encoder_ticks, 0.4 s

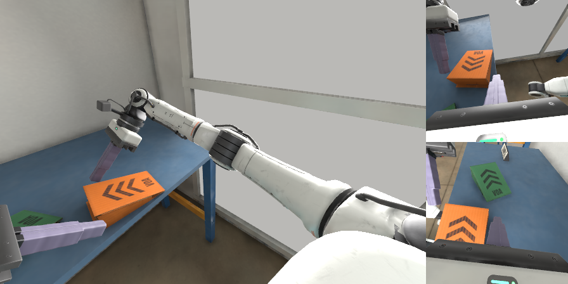R joints 80 10 -51 43 -83 89 -66, 610 4 867, -7 71 -71, 99 10 0, 0. L joints 95 52 -88 122 -81 49 -5, 424 20 873, 19 -68 -71, -96 -27 0, 0. Torso joints 194. Base. Camera 141 -56 1185, 67 -53 -52, -62 -78 0
2958,2164,1469,2533,1105,3064,1296,0,3129,2635,1048,3438,1127,2601,1996,0,194,0,0,2048

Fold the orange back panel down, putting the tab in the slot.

2996,2239,1475,2586,1118,3125,1339,40,3160,2705,1091,3462,1214,2669,1943,55,194,0,0,2048
